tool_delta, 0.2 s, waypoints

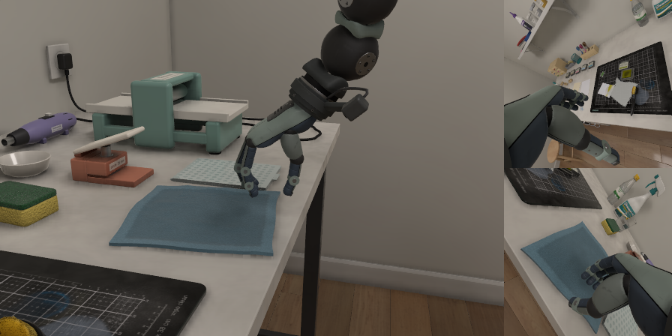R 28 228 596, 2 100 0, -100 2 4, 33, tips 12 17 104, 18 62 105, 3 62 105, -11 62 102. L 27 -95 336, 0 100 0, 87 0 49, 81, tips 13 10 103, 18 -89 104, 3 -89 105, -11 -90 102. Camera 275, 0 32 95, 100 -1 0

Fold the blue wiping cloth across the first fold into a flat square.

R500500506499500506501t500500500i500500500m500500500r500500500 L500500500500500500500
